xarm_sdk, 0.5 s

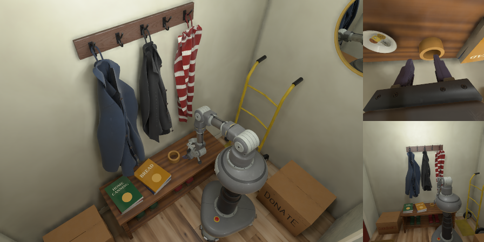R 382 -243 133, 49 -30 -82, 51 86 -1, 47. Camera 305 847 1839, 7 -65 -76, -99 -14 2
arm.set_servo_cartesian([382.2, -243.3, 132.9, -179.6, 35.1, 149.3])
arm.set_gripper_position(426)

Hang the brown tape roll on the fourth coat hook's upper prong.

arm.set_servo_cartesian([381.5, -243.3, 119.4, -179.6, 35.1, 149.3])
